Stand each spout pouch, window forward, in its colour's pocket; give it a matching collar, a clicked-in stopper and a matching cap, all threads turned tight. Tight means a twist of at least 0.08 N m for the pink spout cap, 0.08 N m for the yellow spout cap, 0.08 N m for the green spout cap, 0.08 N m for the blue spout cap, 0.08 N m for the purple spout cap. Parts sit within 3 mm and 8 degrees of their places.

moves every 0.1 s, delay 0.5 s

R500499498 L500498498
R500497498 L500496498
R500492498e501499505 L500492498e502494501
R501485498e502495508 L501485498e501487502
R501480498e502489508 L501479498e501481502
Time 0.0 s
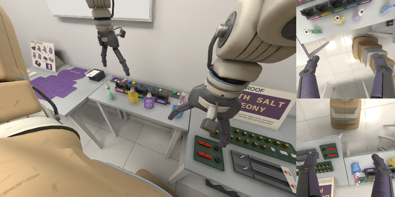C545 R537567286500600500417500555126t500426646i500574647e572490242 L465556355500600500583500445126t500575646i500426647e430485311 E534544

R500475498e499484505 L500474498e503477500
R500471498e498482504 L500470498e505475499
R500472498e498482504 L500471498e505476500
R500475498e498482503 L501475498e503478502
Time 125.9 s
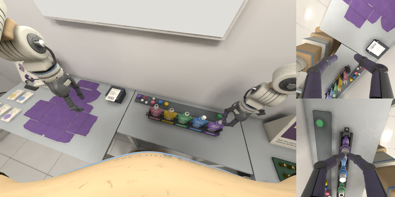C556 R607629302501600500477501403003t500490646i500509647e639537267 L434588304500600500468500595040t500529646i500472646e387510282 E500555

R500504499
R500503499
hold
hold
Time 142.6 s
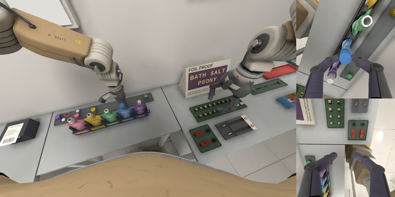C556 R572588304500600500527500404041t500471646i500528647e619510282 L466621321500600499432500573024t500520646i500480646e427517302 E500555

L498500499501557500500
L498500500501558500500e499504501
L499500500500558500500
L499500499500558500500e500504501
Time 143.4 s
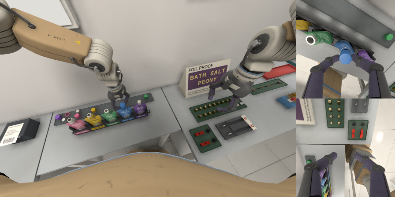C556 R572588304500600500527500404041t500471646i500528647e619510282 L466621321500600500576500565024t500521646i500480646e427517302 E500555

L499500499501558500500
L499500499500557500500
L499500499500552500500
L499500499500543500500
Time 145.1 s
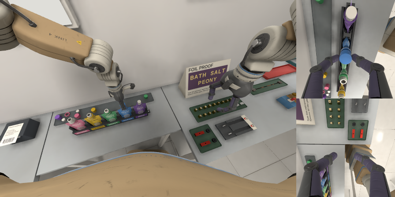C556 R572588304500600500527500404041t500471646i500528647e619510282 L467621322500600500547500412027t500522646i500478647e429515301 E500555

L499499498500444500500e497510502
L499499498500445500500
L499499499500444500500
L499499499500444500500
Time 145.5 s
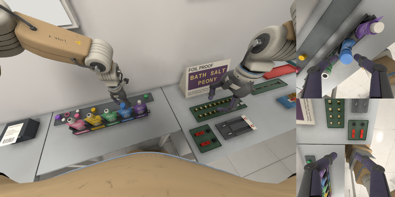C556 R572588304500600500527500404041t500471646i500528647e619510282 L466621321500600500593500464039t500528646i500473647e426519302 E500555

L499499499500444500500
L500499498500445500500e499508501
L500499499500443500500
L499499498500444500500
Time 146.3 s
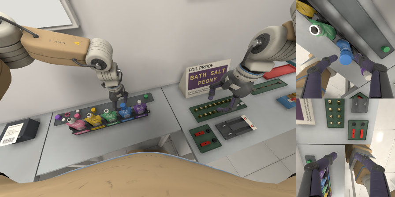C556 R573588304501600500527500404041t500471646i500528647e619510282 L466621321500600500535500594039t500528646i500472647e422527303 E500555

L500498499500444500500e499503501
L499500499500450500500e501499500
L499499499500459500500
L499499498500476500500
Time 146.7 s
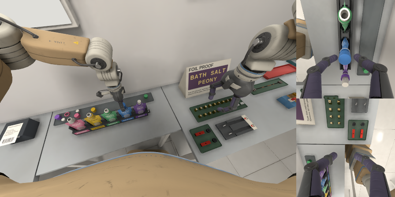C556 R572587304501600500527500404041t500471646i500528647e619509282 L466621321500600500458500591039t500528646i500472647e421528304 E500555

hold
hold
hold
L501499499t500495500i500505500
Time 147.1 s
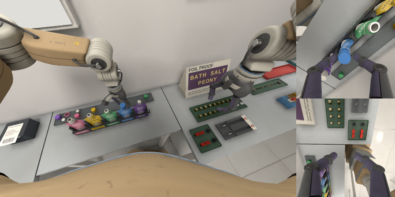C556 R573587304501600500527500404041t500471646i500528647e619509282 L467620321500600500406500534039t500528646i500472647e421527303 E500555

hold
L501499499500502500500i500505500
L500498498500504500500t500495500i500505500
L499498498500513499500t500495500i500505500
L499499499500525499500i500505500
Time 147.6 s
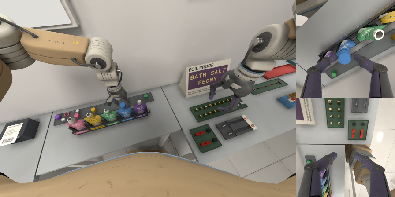C556 R572587304501600500527500404041t500471646i500528647e619509282 L466620321500600500403500526039t500528646i500472647e421528303 E500555

L499499499500540500500t500498499i500505498
L499499498500550500500t500494497i500511496e506491500
L499499498500555500500t500490496i500516494
L499499499501556500500t500489496
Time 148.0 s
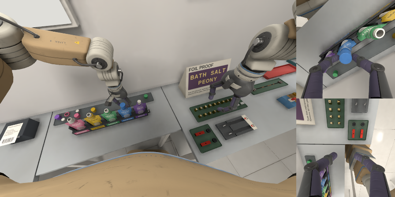C556 R572587304501600500527500404041t500471646i500528647e619509282 L467620321500600500405500530028t500522646i500478647e422528304 E500555

L499500499501556500500i500516494e506489498
L499499499500557500500
L499498499500556500500
L499498499500557500500t500489497i500515495
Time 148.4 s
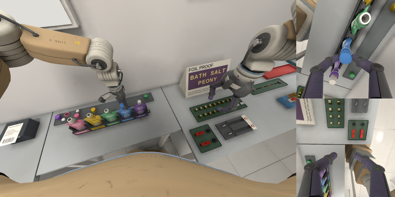C556 R572588304501600500527500404041t500471646i500528647e619510282 L467621321500600499437501578025t500521646i500480646e422526303 E500555

L498499498500557500500
L499499498500556500500
L499499498500557499500e503498500
L499499499500557499500e501502501
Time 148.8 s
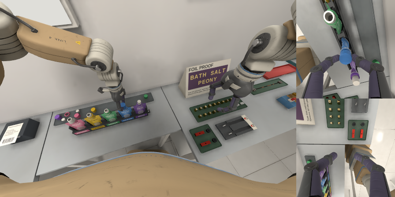C556 R572587304500600500527500404041t500471646i500528647e619510282 L467621321500600499511501599024t500521645i500480646e425521303 E500555

L499499499500556500500
L499499499501556500500e502500500
L499499499501556500500e500501500
L499499499500557500500e499504501
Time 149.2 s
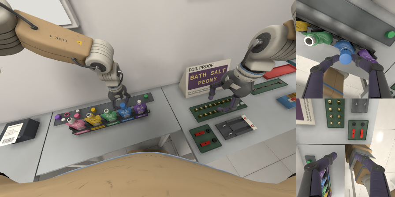C556 R572588304500600500527500404041t500471646i500528647e619510282 L467621321500600499585501553024t500520646i500480646e427518302 E500555

L499499499500556500500
L499499499500556500500
L499499499500549500500
L499499499500542500500
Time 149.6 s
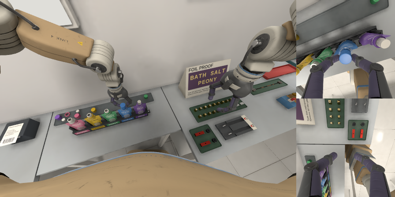C556 R572588304500600500527500404041t500471646i500528647e619510282 L467622321499600500599500486024t500520646i500480646e428517302 E500555

L499499499500525500500
L499499498500510500500
hold
hold
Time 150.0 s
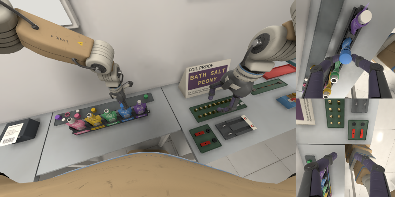C556 R572588304501600500527500404041t500471646i500528647e619510282 L467622321499600500561501421024t500520646i500480646e428517302 E500555

L499499499500499500500t500492497i500512496
L499499499500496500500t500497499i500504499
L499499499500485500500t500501500i500499500
L499499499500472499500t500503500i500497500
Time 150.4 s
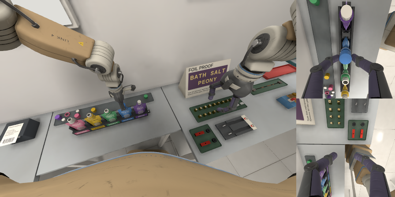C556 R572588304500600500527500404041t500471646i500528647e619510282 L467622321499600500535500406024t500520646i500480646e430515301 E500555

L499499499500459500500t500505500i500495500
L499499499500450500500t500507500i500494500
L499498499500445500500t500505500
L499498499501444500500t500502500i500498500
L500499498500444500500
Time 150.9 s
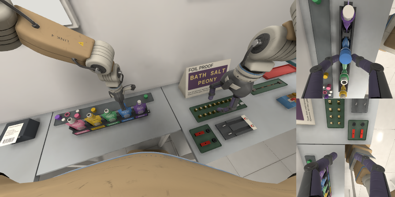C556 R572588304500600500527500404041t500471646i500528647e619510282 L467622321499600500547500412027t500522646i500478647e429516302 E500555

L500499499500443500500
L499499499500444500500
L499499499500444500500
L499499499500444500500
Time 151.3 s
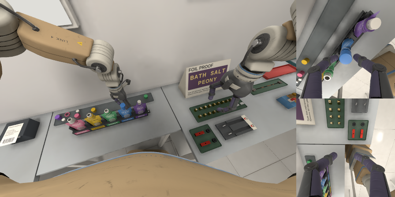C556 R572588304500600500527500404041t500471646i500528647e619510282 L467622321500600499589500454038t500528646i500473647e426519302 E500555

L500499498500445500500
L500499498500444501500
L499499499500445501500e500505501
L499499499500444500500e501499500
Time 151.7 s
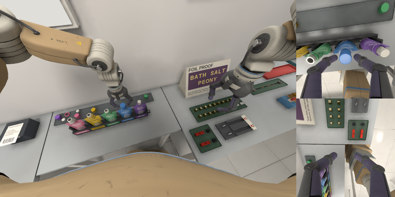C556 R572588304500600500527500404041t500471646i500528647e619510282 L467621321500600499595500531039t500528646i500473647e424524303 E500555

L499499499500444500500
L499499498500445500500e501500500
L499499499500445500500
L499499499500444500500e501500500
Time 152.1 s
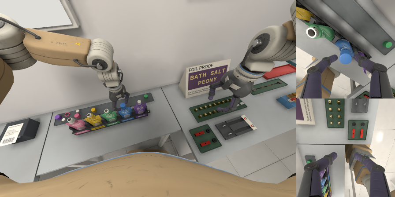C556 R573588304500600500527500404041t500471646i500528647e619510282 L467622321500600499537501593039t500528646i500473647e422529304 E500555

L499499499500444500500e502498500
L500498498500451500500
L499498498500460500500
L499499499500476500500
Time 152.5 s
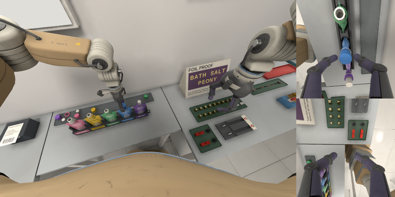C556 R572588304501600500527500404041t500471646i500528647e619510282 L467622321500600499469501595039t500528646i500473647e422529304 E500555

L499499499500490500500
hold
hold
L499499499t500495500i500505500
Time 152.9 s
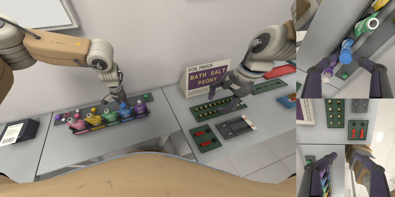C556 R572588304500600500527500404041t500471646i500528647e619510282 L467621321500600500412500548039t500528646i500473647e422528304 E500555

L499499499500501500500
L499499499500502500500t500495500i500505500
L499499499500505500500t500495500i500505500
L499499499501513500500t500495500i500505500
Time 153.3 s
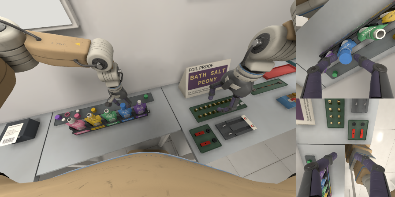C556 R572588304501600500527500404041t500471646i500528647e619510282 L467621321500600500404500527039t500528646i500473647e421530304 E500555

L499499499501524500500t500499500i500501500
L499499498500537500500t500492497i500514495
L499499498500548500500t500483493i500526489e504489499
L499499499500553500500t500477489i500535482
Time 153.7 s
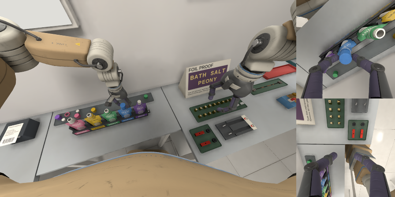C556 R572588304501600500527500404041t500471646i500528647e619510282 L467622321500600500404500529029t500523646i500477647e421530304 E500555

L499498499500555500500i500533484
L499498499500555500500t500477490i500533484
L499499498500555499500
L499499499500554500500i500534483
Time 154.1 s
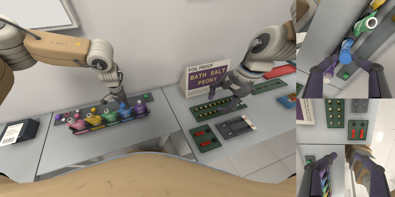C556 R572588304501600500527500404041t500471646i500528647e619510282 L467622321500600500429500571024t500520646i500479646e422527304 E500555

L499499499500554500500e508489499
L499498499500555500500
L499498498500553500500
L499499498500549500500
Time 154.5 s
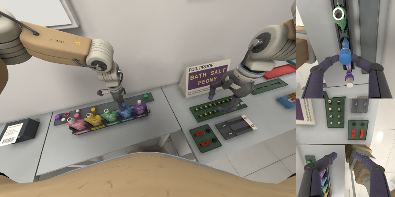C556 R572587304501600500527500404041t500471646i500528647e619510282 L467621321500600500489500599023t500519645i500480646e423524303 E500555

L499499499500542499500
L499499499500534499500e500501500
L499498499500528500500
L499498499501526500500
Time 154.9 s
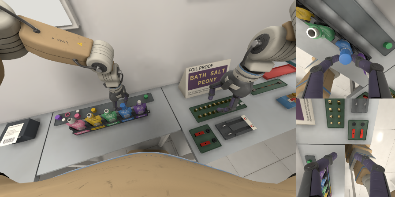C556 R572588304501600500527500404041t500471646i500528647e619510282 L467622321500600499561501579023t500519645i500480646e426520303 E500555

L499498499501526500500e501500500
L499499499500526500500e498504501
L499499499500526500500
L499499499500526500500
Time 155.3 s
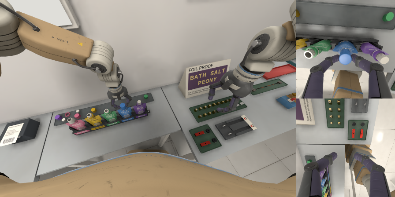C556 R572588304501600500527500404041t500471646i500528647e619510282 L467622321500600499595501530023t500519645i500480646e427518302 E500555

L499498499500525500500
L499498499500519500500
L499499499500513500500e499503501
L499499499500496500500e500503501
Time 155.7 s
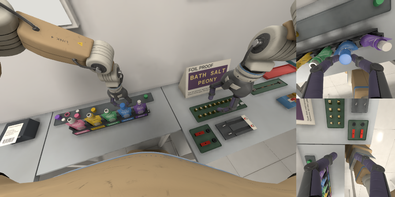C556 R572588304500600500527500404041t500471646i500528647e619510282 L467622321499600500600501499023t500520645i500480646e427518302 E500555

Le501500500
hold
hold
hold
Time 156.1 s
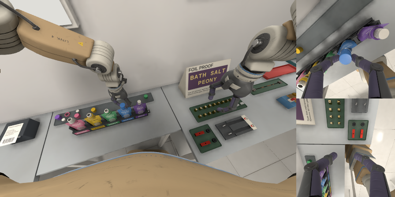C556 R572588304500600500527500404041t500471646i500528647e619510282 L467622321499600500595501469023t500520645i500480646e428517302 E500555

Lt500486495i500521492
L499498499500500500500t500498499i500504499
Lt500502500i500498500
L499497498t500503500i500496500
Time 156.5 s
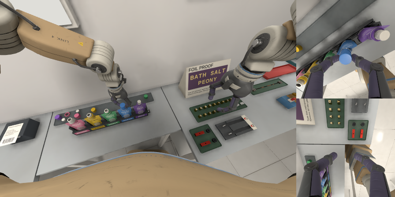C556 R572588304500600500527500404041t500471646i500528647e619510282 L467622321499600500597501475023t500520645i500480646e428517302 E500555

L498487496500495500500t500505500i500495500
L495476495500487500500t500505500i500495500
L483473495500474500500i500497500
L470479495500464500500
L459489498499456499500
L454499501499453499500
L450506503499451500500
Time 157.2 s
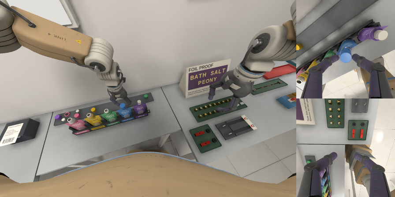C556 R572588304500600500527500404041t500471646i500528647e619510282 L466619321499600500598501480033t500525646i500475646e427516302 E500555

L452509503499452500500e465511489
L453511503499452500500
L455512504500452500500
L454515505500452500500e468524487
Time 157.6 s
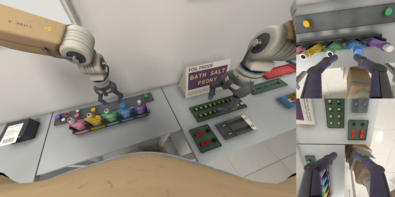C556 R572588304500600500527500404041t500471646i500528647e619510282 L454612320501600499595500532038t500527646i500473646e415512298 E500555

L455516505500452500500e470525486
L454517505500452500500e475522486
L456517505501453500500e481517487
L456519506501452500500
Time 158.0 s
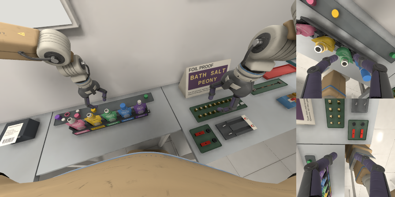C556 R573587304500600500527500404041t500471646i500528647e619510282 L432617322502600499545500589038t500528646i500473646e395519292 E500555

L457519506501451500500
L459520506501452500500
L458521506501452500500
L459522506501452501500
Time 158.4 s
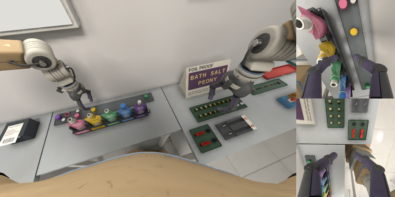C556 R573588304501600500527500404041t500471646i500528647e619510282 L414624324503600500479500598038t500528646i500473646e384528285 E500555

L461523506501453501500
L464524505501455501500
L470523504501460500500
L480520503501469500500
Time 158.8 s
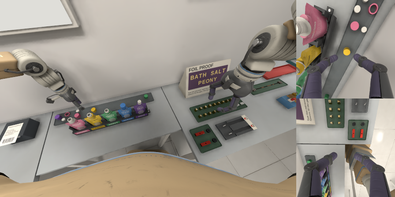C556 R573587304501600500527500404041t500471646i500528647e619510282 L398632327503600503427500568038t500528646i500473646e380533282 E500555

L488516501501478501500
L495508500501488501500
hold
hold
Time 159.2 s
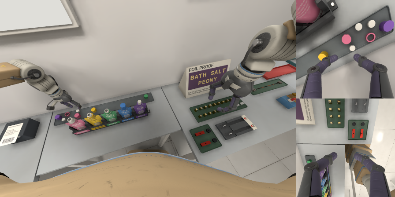C556 R573587304501600500527500404041t500471646i500528647e620510282 L382642330500600504401500510038t500528646i500473646e379542280 E500555

hold
hold
hold
L502498499
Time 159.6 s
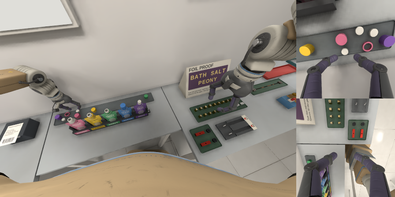C556 R573587304501600500527500404041t500471646i500528647e620510282 L378648330499600504402500482038t500528646i500473646e380547281 E500555

hold
L502498499
hold
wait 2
L501503498t500498500i500503500
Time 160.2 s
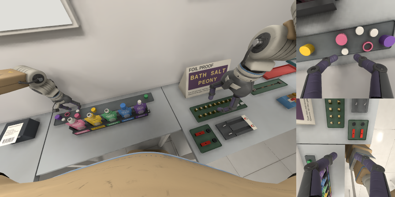C556 R573587304501600500527500404041t500471646i500528647e619510282 L378648330499600505401499483038t500528646i500473646e380547281 E500555

L501509498t500491498i500514496
L501514499t500497500i500505499
L501515499t500488497i500517495
L501513499t500502501i500495502
L501509499
L501506499i500490503
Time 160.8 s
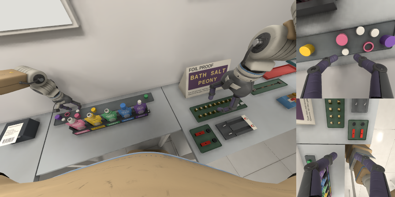C556 R573587304501600500527500404041t500471646i500528647e619510282 L378649330499600504401499483036t500527646i500474646e380548281 E500555

hold
hold
hold
hold
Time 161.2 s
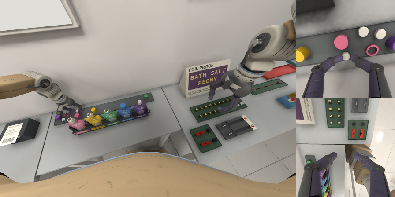C556 R573587304501600500527500404041t500471646i500528647e619510282 L378656330499600504401499483023t500521645i500481645e383552283 E500555

hold
hold
hold
hold
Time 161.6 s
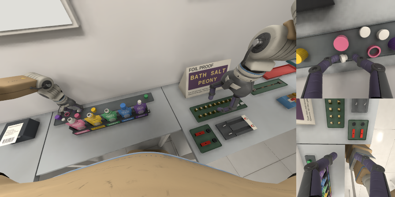C556 R573587304501600500527500404041t500471646i500528647e619510282 L378657330499600505401499483030t500524646i500477646e383553283 E500555

L501492498e500493501
L501485498
L501480498
L501479499
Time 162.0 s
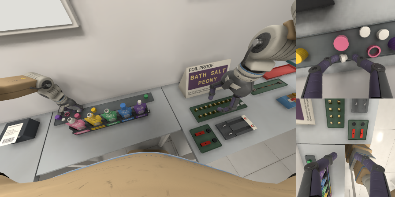C556 R573587304501600500527500404041t500471646i500528647e619510282 L378657330499600505401499483031t500524646i500476646e383553283 E500555

L501483499
L501489499
L500494498
hold
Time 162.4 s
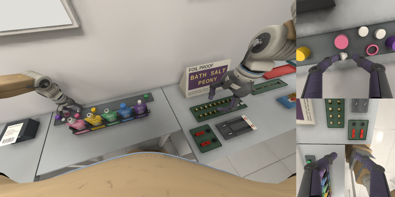C556 R573587304501600500527500404041t500471646i500528647e619510282 L378654330499600505401499483031t500524646i500476646e382551283 E500555

hold
hold
L505499501501493500500
L508499502501487499500
